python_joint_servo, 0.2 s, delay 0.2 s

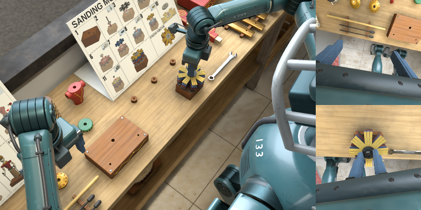R joints 101 46 -99 107 -83 87 -136, 442 -189 106, 0 0 -100, 27 -96 0, 21. L joints 111 60 -86 95 103 -111 38, 442 332 254, 0 0 -100, 0 -100 0, 110. Torso joints 255. Base. Camera 93 438 952, 34 -44 -83, -77 -63 2
right.servo_j([1.754, 0.806, -1.723, 1.868, -1.457, 1.516, -2.370])
right.gripper.move(0.021)
left.servo_j([1.934, 1.051, -1.504, 1.666, 1.798, -1.931, 0.662])
left.gripper.move(0.110)
torso.move(0.255)
base.move(0.000, 0.000, 0.000)

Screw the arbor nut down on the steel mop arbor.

right.servo_j([1.750, 0.806, -1.721, 1.866, -1.458, 1.517, -2.791])
right.gripper.move(0.008)
